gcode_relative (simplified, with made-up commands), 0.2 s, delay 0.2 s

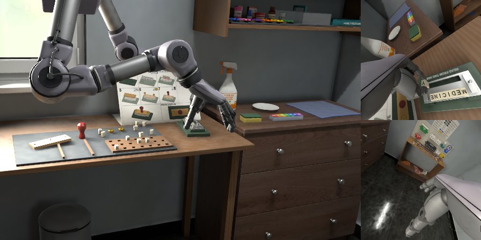R 385 -348 1072, 0 0 -100, 100 0 0, 96, tips 15 -12 123, 26 105 124, 5 106 125, -16 106 122, -40 102 103. L 511 463 891, -22 -3 -97, -90 -39 22, 5, tips 15 -32 124, 21 -59 126, 5 -45 63, -12 -43 56, -28 -40 51. Base. Camera 126 -1409 1413, 16 94 -29, 99 -15 6

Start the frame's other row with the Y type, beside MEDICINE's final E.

T2 G91 G1 X-0.4 Y-0.4 Z-9.1 A0.0 B0.0 C0.0 S0.0
